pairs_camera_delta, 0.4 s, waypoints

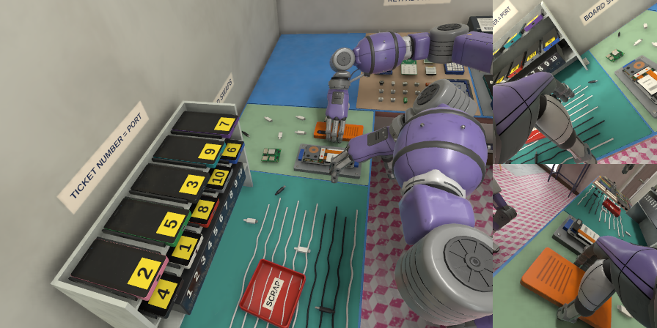R 306 -108 1026, 15 69 71, -30 72 -63, 69, tips 16 3 125, 20 87 125, 4 86 125, -13 87 122. L 260 19 693, 15 68 71, 96 8 -28, 96, tips 15 12 123, 21 -106 124, 4 -106 125, -13 -107 122. Base. Camera 719, -15 -68 -71

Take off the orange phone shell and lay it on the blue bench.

R: position x=-4 y=-16 z=-17 rotation rx=+0.1 ry=+0.1 rz=-0.1 grip=+18 thumb thumb_x=+0 thumb_y=-9 thumb_z=-1 index index_x=+0 index_y=+12 index_z=+0 middle middle_x=+0 middle_y=+13 middle_z=+0 ring ring_x=+0 ring_y=+11 ring_z=+0 | L: position x=+0 y=+0 z=+0 | base forward=+0 left=+0 turn_left=+0.0
